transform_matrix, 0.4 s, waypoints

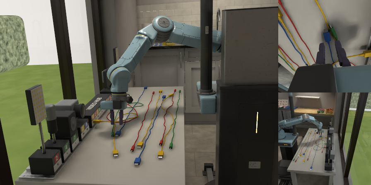R -264 553 56, -20 2 -98, 7 100 0, 25. Base. Camera -1315 292 469, 95 16 -26, 14 -99 -6
matrix: -0.977 0.069 -0.204 -0.264 0.067 0.998 0.018 0.553 0.205 0.004 -0.979 0.056; gripper: 0.025
base: 0.000 0.000 0.000

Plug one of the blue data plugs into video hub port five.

matrix: -0.975 0.072 -0.208 -0.266 0.070 0.997 0.019 0.553 0.209 0.004 -0.978 0.050
